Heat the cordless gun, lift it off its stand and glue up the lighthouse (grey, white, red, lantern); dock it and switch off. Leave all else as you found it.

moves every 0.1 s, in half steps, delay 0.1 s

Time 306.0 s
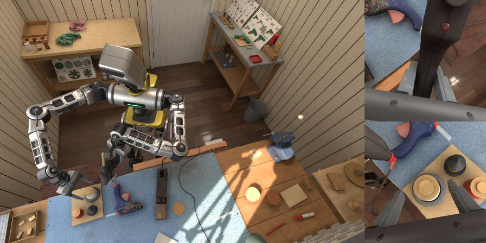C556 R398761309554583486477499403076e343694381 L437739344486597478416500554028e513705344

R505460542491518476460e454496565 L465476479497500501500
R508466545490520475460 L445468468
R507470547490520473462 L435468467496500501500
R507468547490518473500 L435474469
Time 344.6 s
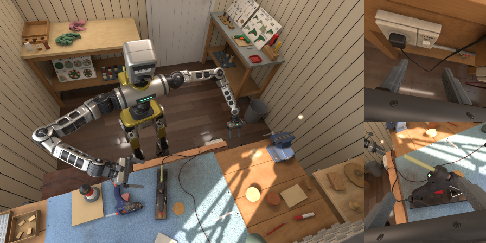C556 R474727322586550506507500400110e362699351 L626800421517582445404500471060e577710490

Le504496495
hold
hold
hold
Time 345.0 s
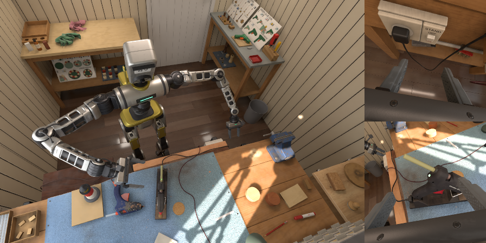C556 R474727322586550506507500400110e362699351 L627803423517582445405500470060e577710489

hold
hold
L498502499
hold
hold
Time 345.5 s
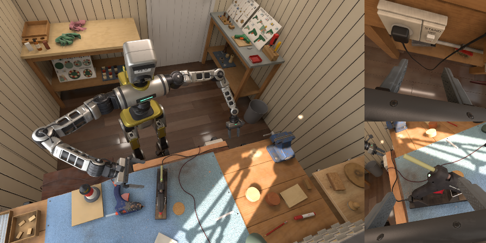C556 R474727322586550506507500400110e362699351 L627803423517582445404500470060e577710489

hold
L505512487500500500460
L507524473500498500460
L510534465502498501460
L514536460502500501470e506540460
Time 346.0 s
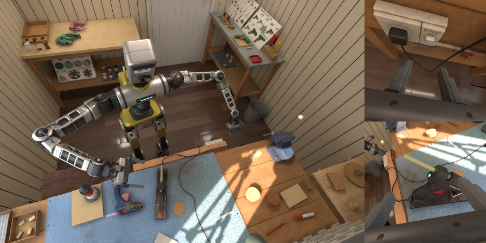C556 R474727322586550506507500400110e362699351 L627806420517582445405500470030e578712485

L512530460e502542465
L510522465e500534468
L510512470
L508508477
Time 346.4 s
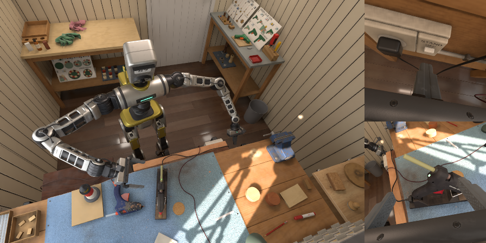C556 R474727322586550506507500400110e362699351 L630812411517582446405500470000e579720477

L507502481
L505500485
L505500487
L505500485
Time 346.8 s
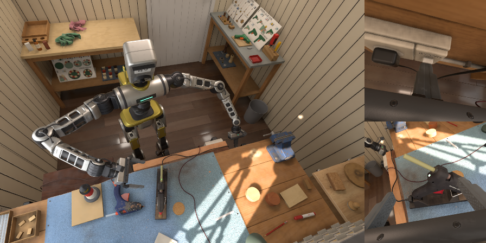C556 R473727322586550506507500400110e362699351 L631814408517582446405500470000e579723473

hold
hold
L500492500
L497480509497498501540
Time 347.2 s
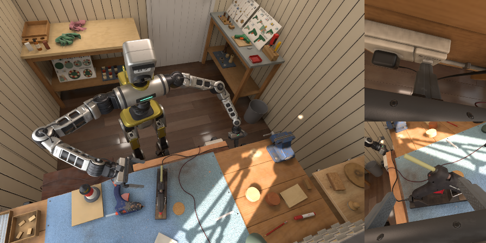C556 R473727322586550506507500400110e362699351 L631813407517582446405500470000e579723472

L490470528498498499540
L487468544500500500540
L484472554500502500540
L482478557500502500540
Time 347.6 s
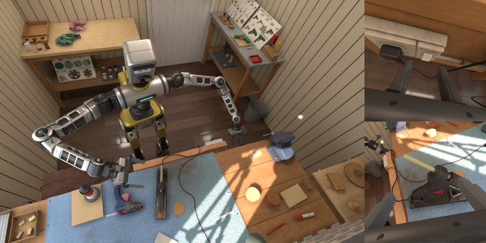C556 R473727322586550506507500400110e362699351 L630807412518582445405500469043e579717480

L486482548500500500537
L491488533
L495494515
hold
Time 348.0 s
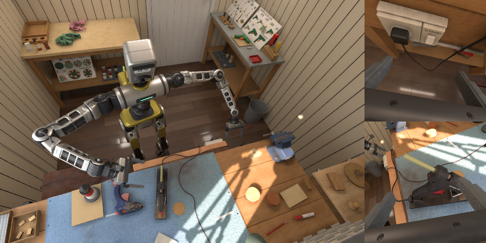C556 R473727322586550506507500400110e362699351 L627803423518582445405500470110e577711489

hold
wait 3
L501502503
hold
hold
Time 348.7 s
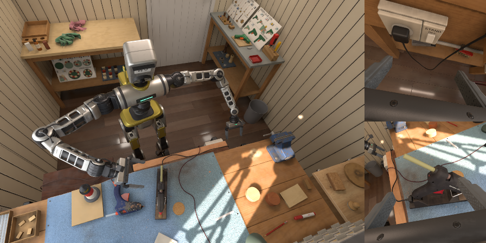C556 R474727322586550506507500400110e362699351 L627803423517582445405500470110e577711490

hold
hold
hold
hold
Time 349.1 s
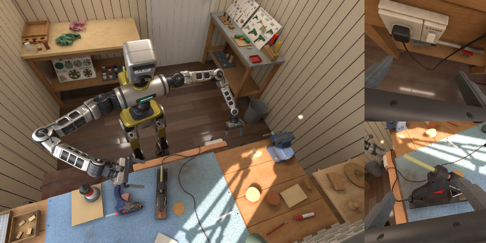C556 R474727322586550506507500400110e362699351 L627803423517582445405500470110e577711490

hold
hold
hold
hold
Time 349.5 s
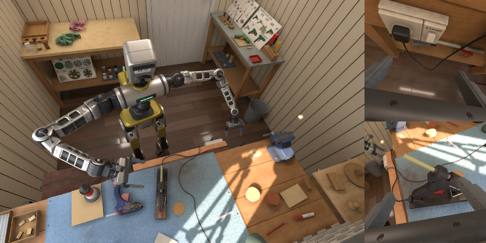C556 R474727322586550506507500400110e362699351 L627803423517582445405500470110e577711490

hold
hold
hold
hold
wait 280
done
